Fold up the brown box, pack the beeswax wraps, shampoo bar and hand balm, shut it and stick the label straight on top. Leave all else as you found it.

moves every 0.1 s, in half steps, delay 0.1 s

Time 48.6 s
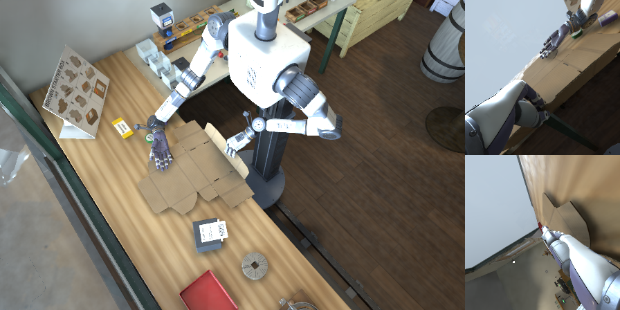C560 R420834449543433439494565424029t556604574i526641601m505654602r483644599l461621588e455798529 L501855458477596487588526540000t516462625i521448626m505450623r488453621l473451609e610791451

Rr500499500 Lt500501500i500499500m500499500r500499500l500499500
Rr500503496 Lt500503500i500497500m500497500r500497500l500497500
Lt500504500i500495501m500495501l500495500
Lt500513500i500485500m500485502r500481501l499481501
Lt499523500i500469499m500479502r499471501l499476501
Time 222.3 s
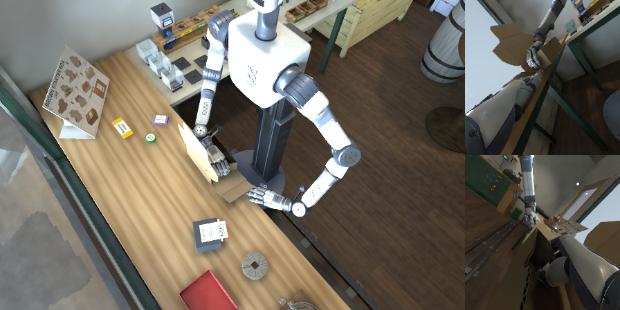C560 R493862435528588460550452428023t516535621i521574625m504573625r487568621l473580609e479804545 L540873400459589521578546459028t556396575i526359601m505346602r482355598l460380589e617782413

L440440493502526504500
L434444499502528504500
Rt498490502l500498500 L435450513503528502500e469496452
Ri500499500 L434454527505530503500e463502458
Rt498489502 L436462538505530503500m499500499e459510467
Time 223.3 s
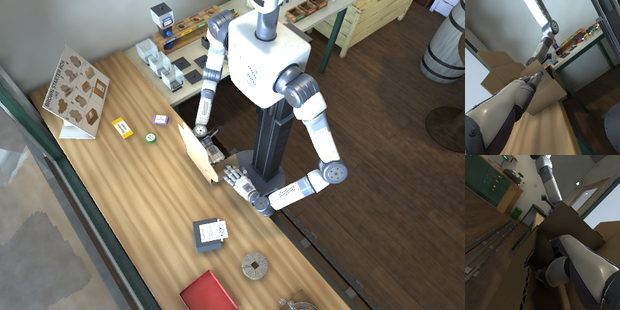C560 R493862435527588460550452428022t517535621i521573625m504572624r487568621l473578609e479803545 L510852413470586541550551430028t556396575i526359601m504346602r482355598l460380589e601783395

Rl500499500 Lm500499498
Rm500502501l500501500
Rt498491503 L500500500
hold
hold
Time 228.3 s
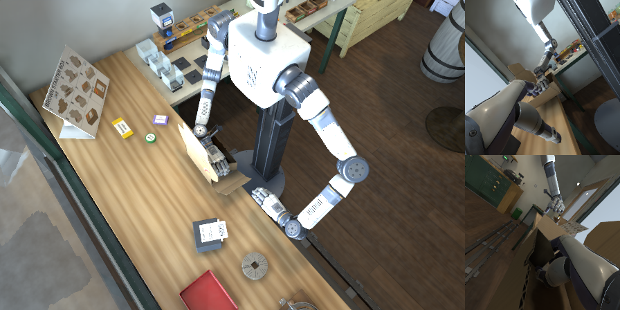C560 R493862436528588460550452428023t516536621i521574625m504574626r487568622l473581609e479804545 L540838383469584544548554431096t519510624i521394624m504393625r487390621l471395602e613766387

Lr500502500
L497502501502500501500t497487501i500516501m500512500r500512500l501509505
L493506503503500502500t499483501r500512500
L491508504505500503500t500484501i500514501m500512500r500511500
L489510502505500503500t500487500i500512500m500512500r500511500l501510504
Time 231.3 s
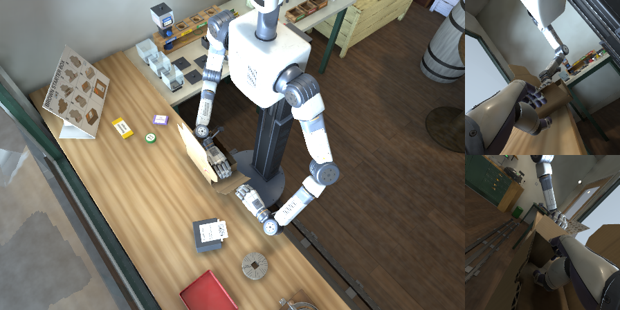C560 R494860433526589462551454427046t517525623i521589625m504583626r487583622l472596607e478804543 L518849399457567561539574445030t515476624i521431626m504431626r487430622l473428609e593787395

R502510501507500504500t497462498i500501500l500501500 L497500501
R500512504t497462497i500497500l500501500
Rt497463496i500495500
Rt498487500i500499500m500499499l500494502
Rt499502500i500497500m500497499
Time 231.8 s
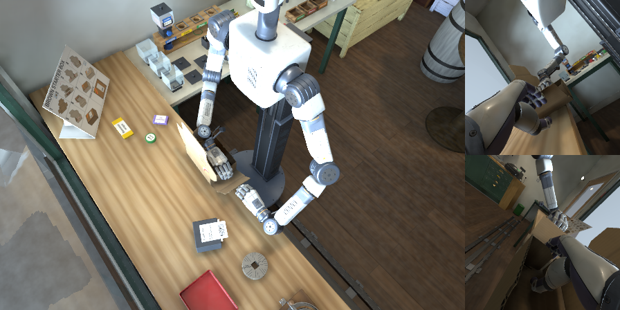C560 R495859431524590465551457426061t516512625i521589625m504587626r487588622l473595607e478804542 L518849399457567561539574446030t515476624i521431626m504431626r487430622l473428609e594787395

Rt500514498i500493500m500495499
Rt500515498i500490500m500495500l499500500
Rt499506500i500491500m500498500
Rt499502500i500494500m500492500r500487500
Rt499479502i500507500m500506501r500499500l499498500
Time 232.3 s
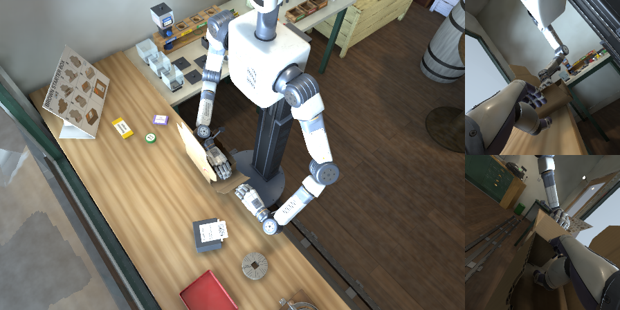C560 R495861432524591465552458426038t516527623i521579625m504581625r487586622l474588609e478804542 L518849399457567561539574446030t515476624i521431626m504431626r487430622l473428609e594787395

R499508502t499476501i500510500r500502500l498501500
Rt499472500i500511499
R497500505t499471500i500504500l498506498
R495476508t499469499i500499500l499503499
R494448510t499483500m500499499r500497500l500499500
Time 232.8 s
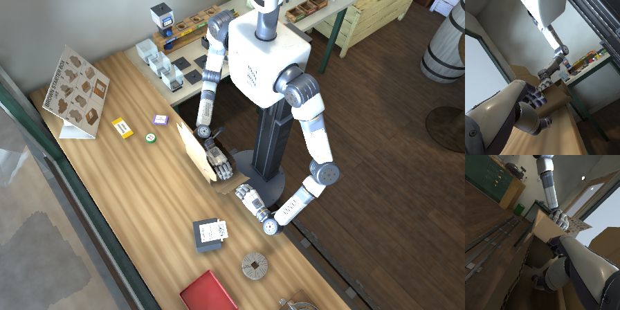C560 R495859432524591465552458426060t516514624i521590625m504588626r487588622l472590609e478804542 L518849399457567561539574446030t515476624i521431626m504431626r487430622l473428609e594787395

R495422508t500513499i500493500m500496499r500496500l500496500
R494404510502500501500t502537497i500488500m500493499r500495500l500496500
R485404524504500505500t500503500i500497500m500497500l500502499
R471422543506498513500t500501500i500489500m500488500r500488500l499496498
R453460570511498521500t499499501i500495500m500489500r500488500e471474557
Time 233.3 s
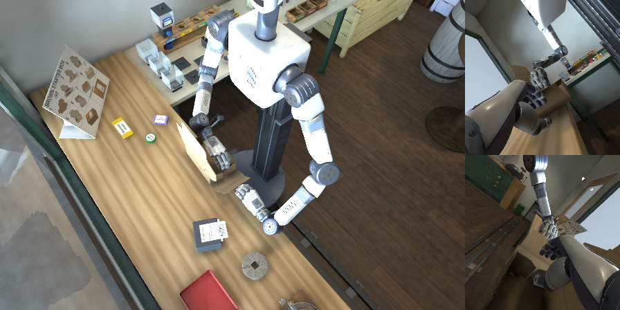C560 R492839436522592467553461425048t516519624i521580625m504582625r487583622l474583611e473801548 L518849399457567561539574446030t515476624i521431626m504431626r487430622l473428609e594787395

R440492588513496525500i500493500m500489500e469468568
R435504596515496528500t500504500i500495500m500496500r500495500l499493499e467460574
R437506593515496528500t500503500m500498500r500498500l500495500
R439508594515496528500i500498500l500495500
R438510591515496526500t501512498i500494499m500497500r500498500l500496500
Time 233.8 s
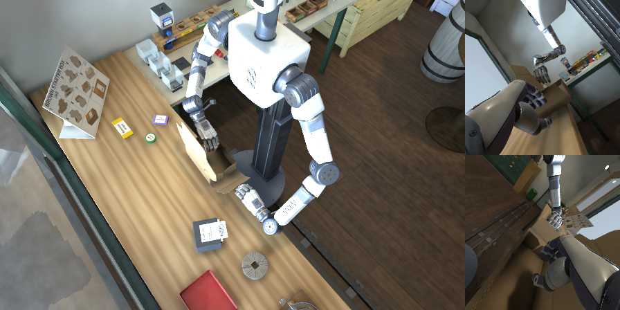C560 R476837458501598478562482423035t515521624i521571626m504571625r487570622l472574609e465793565 L518849399457567561539574446030t515476624i521431626m504431626r487430622l473428609e594787395

R439516589515496526500t500504500i500497500
R449530574512498522500t500505499i500496499m500499500r500494500l500494500
R472552544508498514500t499499501i500498500m500497500r500496500l500496500e505484522
R491564514t500502500i500496500m500496500r500494500l500495500e517510499
R500562500t500501501l500496500
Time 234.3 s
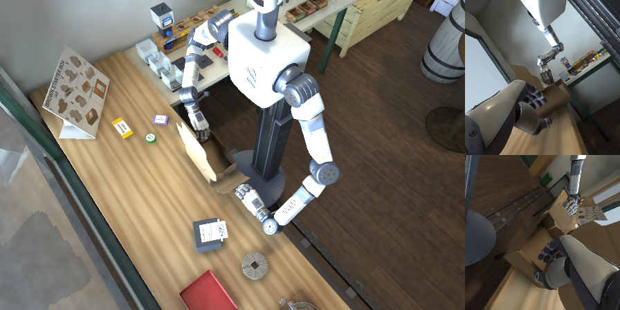C560 R464845476484598487565500424024t515528624i521566625m504567625r487565622l472568609e460781578 L518849399457567561539574446030t515476624i521431626m504431626r487430622l473428609e594787395

R501548498t500503500i500496500m500496500
R501524498t500503500i500497500m500496500l500498500
Rt500504499m500499500
Rt501516496i500492498m500497499
Rt502520493i500490496m500496498r500495500l500496500
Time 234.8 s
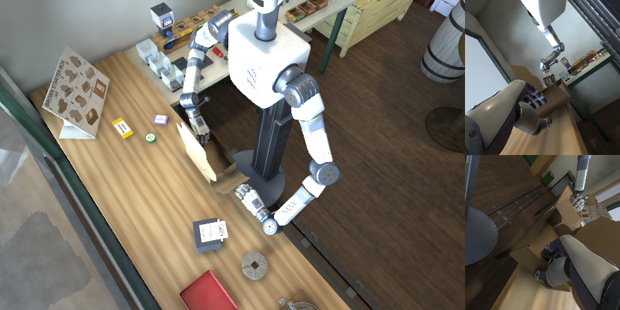C560 R464853475484598487565500424015t515531624i521561625m504562625r487562622l472564609e462784576 L518849399457567561539574446030t515476624i521431626m504431626r487430622l473428609e594787395

Rt503527489i499486495m500493497
Ri499486495
Rt502522490i499484494m501494498r500498500l500497500
Ri499482493r500498500
Rt502522490m501493498r500497499l500497500
Ri499482493m500493498r501494498
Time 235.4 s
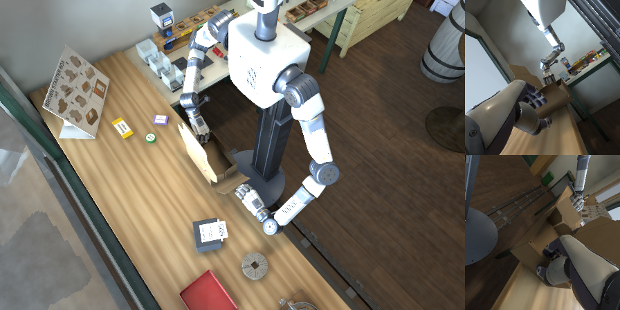C560 R464852475484598487565500424004t516540622i520559625m505558624r487557622l472558609e462784576 L518849399457567561539574446030t515476624i521431626m504431626r487430622l473428609e594787395

Rt503524489i500482493l500498500
R500502500
R500506500
R500510500
R500514500
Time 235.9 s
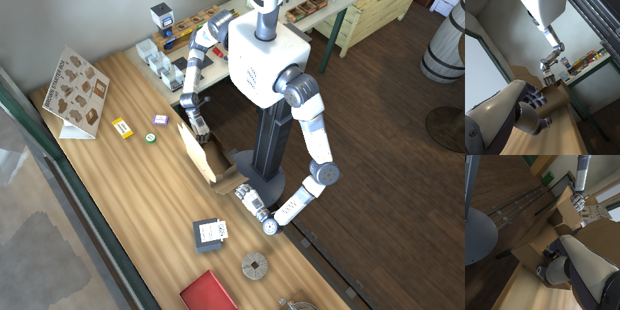C560 R464853475484598487565500424004t516539623i519558625m504557624r488555622l473556609e462784576 L518849399457567561539574446030t515476624i521431626m504431626r487430622l473428609e594787395

R500516500
hold
hold
Rt503526488i501484494 L482482510498504499500t500510500i500490500m500490500r500490500l500490500
L463464524497506498500
R499516502 L457452539497504498500l500492500
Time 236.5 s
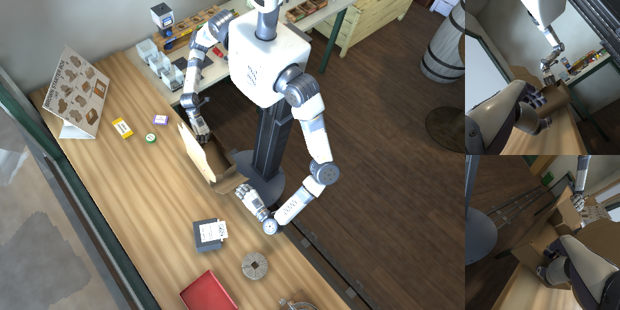C560 R464853475484598486565500424004t516539623i519558625m504557624r488555622l473556609e462784576 L517848400458567561539574445033t515477624i521429626m504429626r487428622l473427609e594787395

R499516502 L459454550495502497500
L460460555495500497500m500498500e522490502
L460466560495500497500
L458474559493500496500
L458480559490500494500m500499499
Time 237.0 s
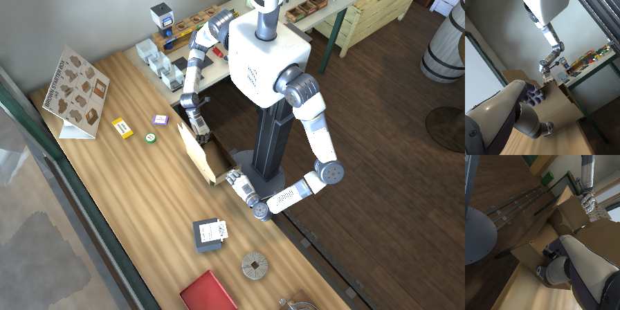C560 R464853475484598486565500424004t516539623i521558625m504557624r488555622l473556609e462784576 L507838412461571559539570441050t514486624i521421626m504421626r487420622l472418609e598785395

L458490559486498491500
L461496558486498491500
L466512550488500493500i500499499
L471528538488500493500m500501500
L480540525489500491500
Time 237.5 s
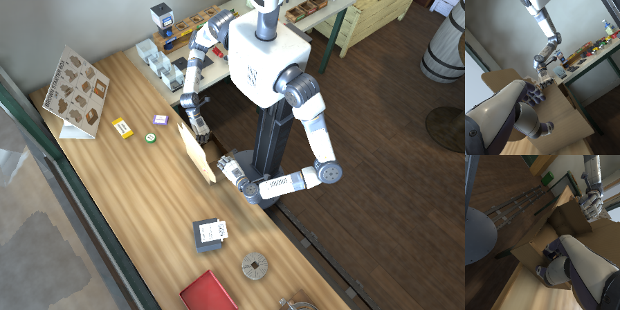C560 R464853475484598486565500424004t516539623i521558625m504557624r488555622l473556609e462784576 L498836426466579551544561434050t514486624i521421626m504420625r487420622l472418609e597787397

L486542515486500491500m500501501
L494528506
L497512501495500497500
hold
L498502499
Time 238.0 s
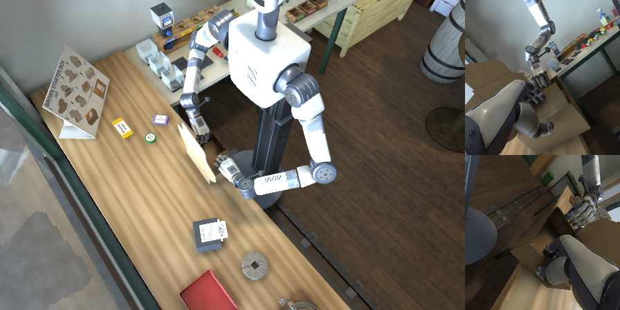C560 R464853475484598486565500424004t516539623i521558625m504557624r488555622l473556609e462784576 L495843430470585544547553429051t514486624i521420625m504419626r487420622l472418609e593789398

hold
L496506502492498497500e501494491
L494510506479498492500m500503499
L493514507470496488500t501496500i500501501m500502500r500503500l500503500
L492516509465496488500t501486498i500506500m500504499
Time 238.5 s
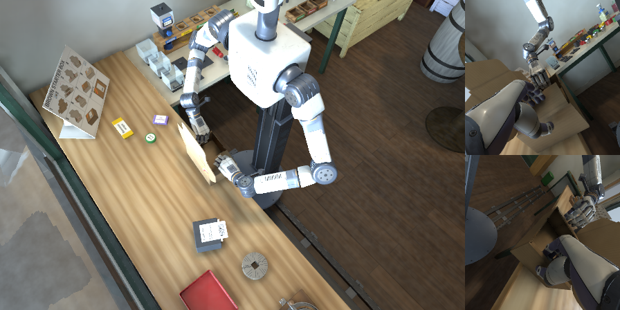C560 R464853475484598486565500424004t516539623i521558625m504557624r488555622l473556609e462784576 L495844431472588539549548427051t514486624i521420625m504419626r487420622l472418609e593788396

L491518506463496491500t502475495i500513499m500507499
L491518504463496495500t502470492i499517497m500510498r500505500l500504500
L490518501463496498500t502472492i499516497
L488520504464496501500t502473492i499514497m500508499r500506500l500505500
L485526505465496504500t501475492i500513497m500507499r500506500l500506500
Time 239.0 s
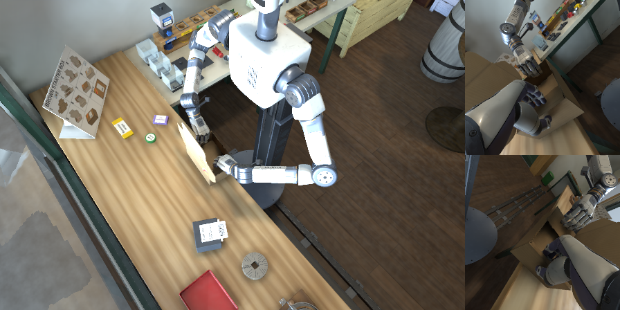C560 R464853475484598486565500424004t516539623i521557625m504556624r488555621l473556609e462784576 L494848430478597509554520418027t516472622i520431624m504429624r487426622l472424609e593787393

L483532504465498506500
L483538501465500511500t502481494i500507498m500501500
L482540498468500517500t501488497i500500501m500498501
L485540498472500522500t501495499i500496501m500496501l500501500
L486542496473502523500t500498500i500495501m500496501
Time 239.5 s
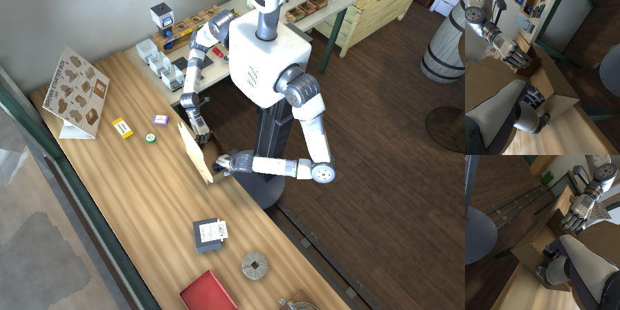C560 R464853475483598486565500424003t516539623i521558625m504556624r488554621l473556609e462784576 L492854428471593479555498417017t516468622i520438623m504435623r488432622l472430609e594790400

L487534494478502519500t501490497i500503499m500499500
L493520493487502513500t502479492i500511497m500503499
L499508490496502507500t503477492i500513497m500504499
L503508488500504504500t503475491i500516496m500506499r500503500l500503500
L500508488i500517495m500506499e498490480
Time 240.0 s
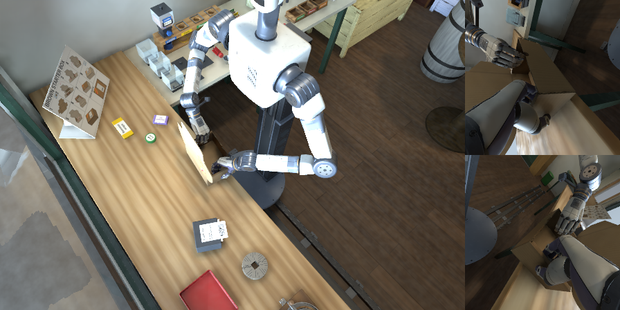C560 R464853475484598486565500424003t516539623i521558625m504556624r488554621l473556609e462784576 L490858426457584466555495417021t515468622i521432624m504433624r488432622l472430609e597791405

Li499519495m500507498r500504500l500504500e490488470
L500508493498500499500t502477491e484486462
Le482484458
L499508490e485486464
L501506487500502500500
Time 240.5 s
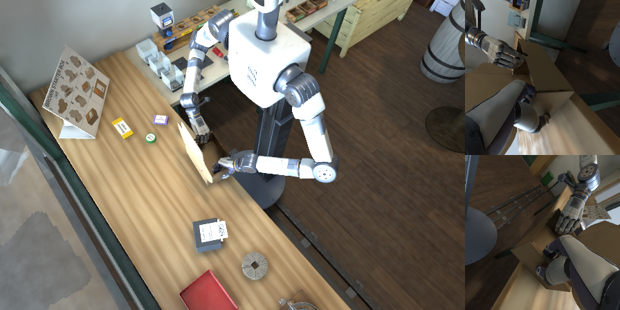C560 R464853475484598486565500424003t516539623i521558625m504556624r488554621l473556609e462784576 L490858426455583467554496416019t515467623i520432625m504434624r488436622l472435609e596788397

L502506485499502502500
L503506483498502503500
L505504482505502508500i500520493m500507498r500504498
L505502482519502512500
L503500483530500516500t502480491i500521493m501509497r501506498l500502500
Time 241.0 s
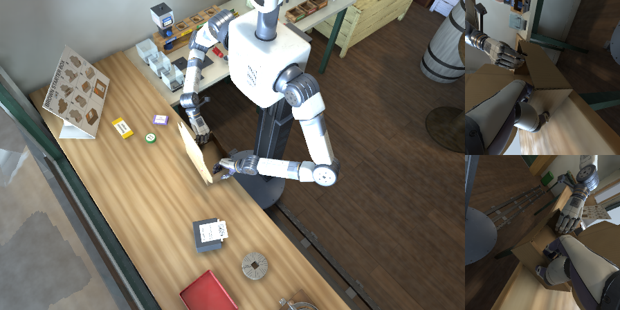C560 R464853475484598486565500424003t516539623i521558625m504556624r488554621l473556609e462784576 L490858425451582469552499415014t516463622i520433625m504434624r487436622l472435609e595785392

L503500483535498520500
L504500486534498521500t503483493m500506499r501506498l501503500
L503502483532498520500i499513495l501504499
L501502484517498511500l500506499
L499500487495496497500
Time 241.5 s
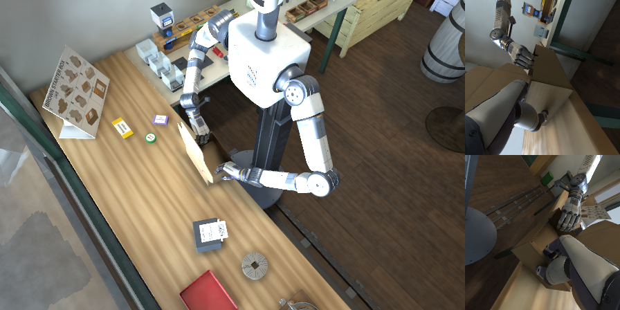C560 R464853475484598486565499424003t516539623i521558625m504557624r488554621l473556609e462784576 L491858424438578491549529418004t515460621i521442623m504438624r488436622l473431610e585773375

L497498493476496485500
L499498497468498482500
L499500497467500481500t504481492i500514494m501507497
L502502494465498480500
L501504491464498478500
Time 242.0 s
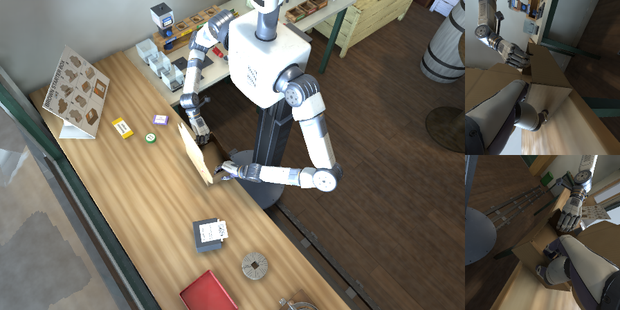C560 R464853474484598485565499424003t516540622i521559625m504557624r488555622l473556609e462784576 L491858423447581478551510415004t515459621i520441623m504439624r488438621l472436609e594781387

L501504491464498478500i499517494r500504499l500502500
L503504488470498484500
L505506484480496490500
L506512483490498494500i499520492r500502500l500501500
Rt502523489m500493497r500495498 L505516484
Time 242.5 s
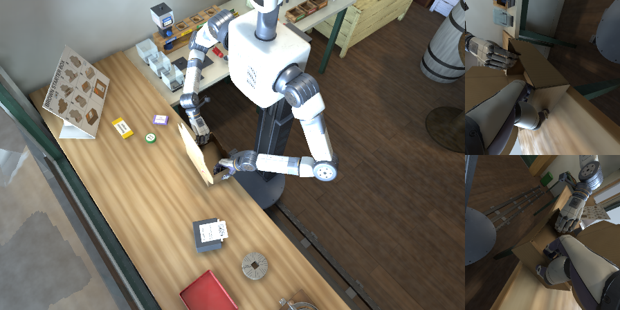C560 R464853474484598485565499424003t516540622i521559626m504558624r488555622l473556609e463785576 L491858423458580457551482416004t517458621i521438625m505439624r488441621l472439609e597790402

L505520484
L505524484
L505524484
L505524484t502479490i499514496r500502499l500501500
hold
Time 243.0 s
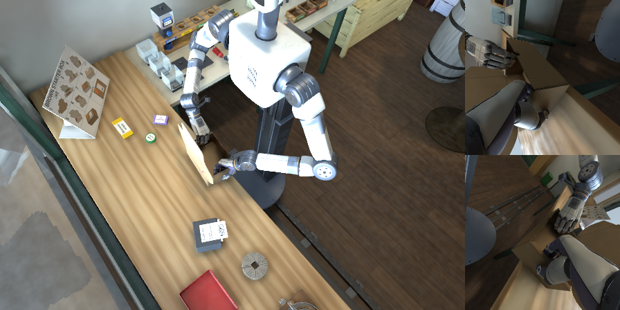C560 R464853474484598485565499424003t516540622i521559625m503558624r487555622l473556609e463785576 L491858423458580457551482416004t517459622i522439624m505440623r488441621l472440609e596790402

hold
R500508504 L503512492
R498502499 L498502496
R488498490503498499500 L489498491498496496500
R474496481 L478496482
R458498469500496500500 L468498473498494499500t502477489i498516494m500507498r500501500l500501500
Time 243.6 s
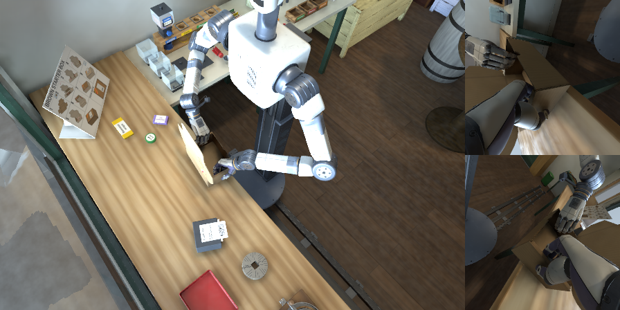C560 R464853474484598486565500424004t517540622i521559626m503557624r487555622l473556609e462785575 L491858422459580456552480417004t517459622i522439625m505440623r488442620l473441609e596791402

R450498464500494500500 L459500467498494499500
R442498457500492500500 L455502462499494497500
R437500453500494500500 L450500459498494499500
R437500453502494501500e472516442 L450500459500492500500
R437500453500494500500 L450500459500492500500
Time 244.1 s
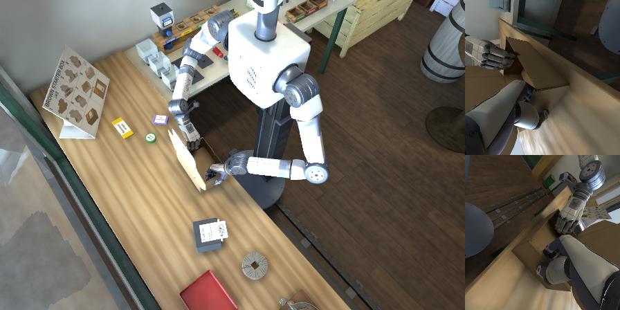C560 R451852464485598485569500428004t516540623i521559626m504557624r487555622l473556609e454788564 L481858414462580454555479419004t517459622i520439625m504440624r488442621l473442609e587793400

R441500455500492500500 L454502461500492500500t502476488m500507497r500502500l500501500
R446502459500494500500 L458502466500492500500
R456504465500494500500 L464504470
R465504473t501518492i499486494m501495497 L471504475500496500500t501482492i500512496m500506498
R481504486t500506498i500495499m500498500r500499500 L485504486t500494498i500504499m500502500r500501500
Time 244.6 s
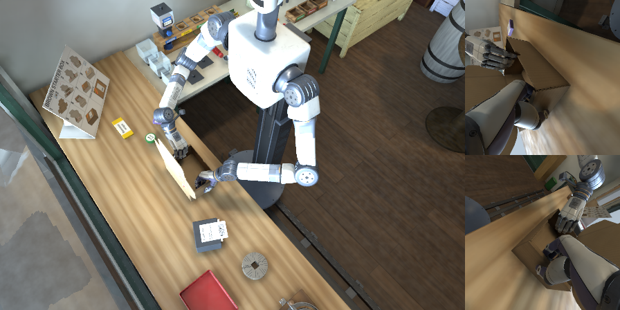C560 R437853453486598485573500432004t517540623i521559626m504557624r487555622l473556609e448790550 L470858405465580452560480423004t516459622i520439625m504440624r487442621l473443609e577794397

R492502495501500503500t500499500i500501500m500501500r500501500l500501500 Lt500501500i500499500m500499500r500499500l500498500
Rt500497500i500503500m500503500r500504500l500504500 Lt500503500i500497500m500497500r500496500l500496500
Rt500495500i500505500m500505500r500504500l500506500 Lt500504500i500495500m500495500l500494500
Rt499483501i500514499m500515500r500514499l500516500 Lt500517501i500487500m500490500r500490500l500489501
Ri500514499m500513501r501511500l500511501 Lt499516502i501486500m500488501r500490500l499486500
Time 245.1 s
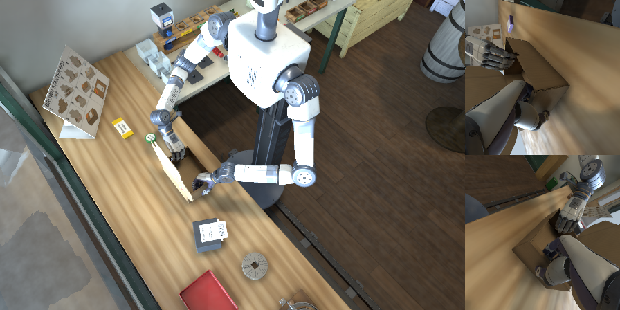C560 R435853451486598485574500432010t517537623i520563626m504560624r487558622l473559609e446790548 L468858403465580451561480423011t516462622i520436625m504437624r487439621l473439609e575794397

Ri500508500m500509501r501509500l500510500 L499500502i501493500m500493500r500490500l500490500
Ri500501500r500507500l500506500 Li501500500m500497501l500494499
Ri500498500 Lt500502500i500504500l500498500
Lt500501500
hold
